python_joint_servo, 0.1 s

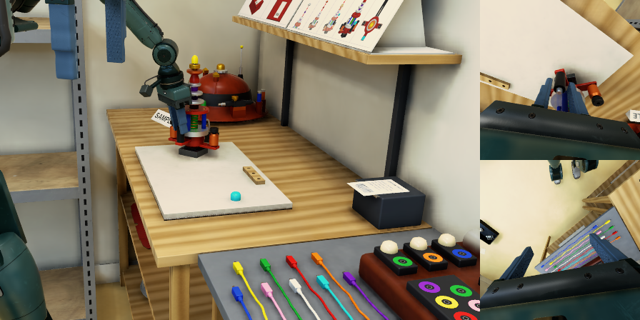R joints 116 46 -93 114 -67 97 -111, 381 -169 1176, 0 0 -100, 0 100 0, 110. L joints 43 105 -92 92 94 -32 33, 228 650 869, 15 15 -98, -70 71 0, 30. Torso joints 468. Base. Camera 659 -739 1273, -18 93 -32, 98 20 4
right.servo_j([2.019, 0.807, -1.626, 1.994, -1.176, 1.687, -1.940])
right.gripper.move(0.110)
left.servo_j([0.754, 1.840, -1.601, 1.614, 1.643, -0.566, 0.576])
left.gripper.move(0.030)
torso.move(0.468)
base.move(0.000, 0.000, 0.000)

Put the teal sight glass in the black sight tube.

left.servo_j([0.758, 1.902, -1.560, 1.683, 1.634, -0.612, 0.589])
left.gripper.move(0.038)
